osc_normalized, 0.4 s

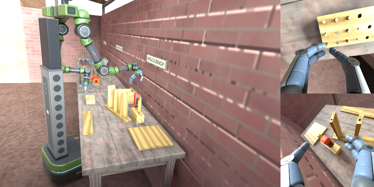R 473 -494 321, -65 -49 -58, -35 87 -35, 94, tips 0 -56 145, 12 55 147, -12 55 147. L 256 74 76, 0 0 -100, -62 -78 0, 8, tips 0 13 145, 12 -12 147, -12 -12 147. Base. Camera -636 -1697 745, 67 68 -31, 73 -68 8

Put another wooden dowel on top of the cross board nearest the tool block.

[0.000, 0.000, 0.000, 0.000, 0.000, 0.000, -0.50, 0.000, 0.000, 0.000, 0.000, 0.000, 0.000, 0.000, 0.000, 0.000, 0.001, -0.004, -0.085, -0.008, -0.008, 0.001, 0.87, 0.000, 0.000, 0.000, 0.000, 0.000, 0.000, 0.000, 0.000, 0.000, 0.000, 0.000, 0.000]
